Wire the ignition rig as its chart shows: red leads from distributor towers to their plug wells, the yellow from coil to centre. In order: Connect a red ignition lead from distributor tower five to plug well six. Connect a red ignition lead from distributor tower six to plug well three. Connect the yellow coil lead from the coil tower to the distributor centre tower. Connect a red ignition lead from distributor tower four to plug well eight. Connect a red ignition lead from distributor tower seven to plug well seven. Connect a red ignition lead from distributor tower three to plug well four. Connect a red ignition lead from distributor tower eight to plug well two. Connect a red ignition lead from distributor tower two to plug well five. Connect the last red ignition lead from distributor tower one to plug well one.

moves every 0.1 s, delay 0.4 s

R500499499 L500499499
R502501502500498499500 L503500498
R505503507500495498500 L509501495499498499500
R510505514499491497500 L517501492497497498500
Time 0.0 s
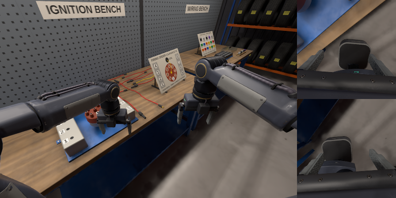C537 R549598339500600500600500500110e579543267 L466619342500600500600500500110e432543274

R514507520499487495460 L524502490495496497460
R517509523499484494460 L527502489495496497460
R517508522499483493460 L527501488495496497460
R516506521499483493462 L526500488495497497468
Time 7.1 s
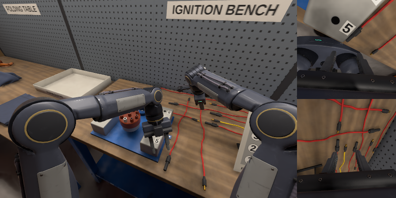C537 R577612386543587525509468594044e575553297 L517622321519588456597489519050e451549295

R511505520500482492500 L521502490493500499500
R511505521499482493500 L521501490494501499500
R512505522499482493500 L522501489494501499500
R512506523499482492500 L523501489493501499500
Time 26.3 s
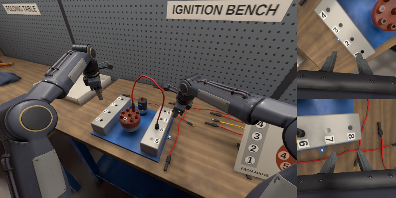C537 R539614372494593537542469585049e576546281 L438597385502599513537511408048e431557301

B506543440
B507549430
B509552425
B510555422
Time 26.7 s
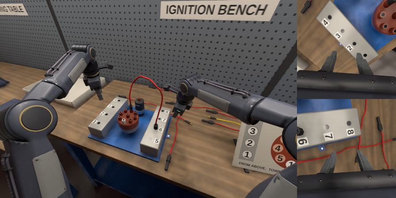C537 R538614372494593537542469585049e577546282 L438597385502599513537511408048e431557300

B509555423
B508553426
B508549430
B507543439
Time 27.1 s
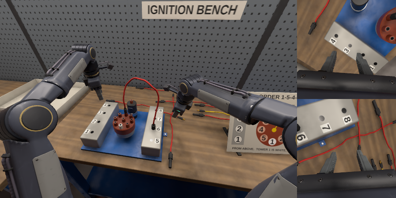C537 R538614372494593537542469585049e578546283 L438597385502599513537511408048e432557299

B505534451
B504526463
B502516477
hold
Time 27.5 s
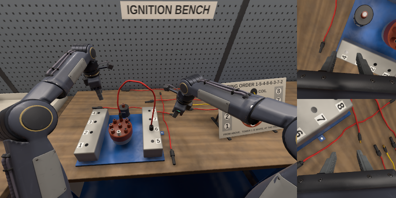C537 R539614372494593537542469585049e578546282 L439597385502599513537511408048e432557299

hold
hold
hold
hold
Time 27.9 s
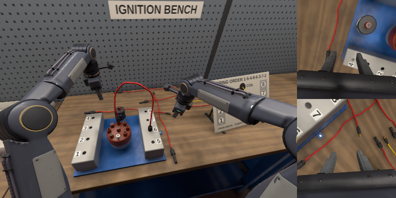C537 R539614372494593537542469585049e577546281 L439597384502599512537511408048e432557301

hold
hold
R503500501499498497500 L498502499500501502500
R505502503498496494500 L495504500499502505500
